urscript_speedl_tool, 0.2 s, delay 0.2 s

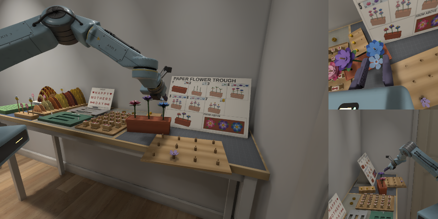R 3 123 645, 34 63 70, 90 -1 -43, 32. Camera 1084, 0 26 97, 100 -2 0

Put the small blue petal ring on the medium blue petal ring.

speedl(in_tool([0.004, -0.002, 0.005, 0.04, -0.01, -0.03]), a=5)
rq_move(143)
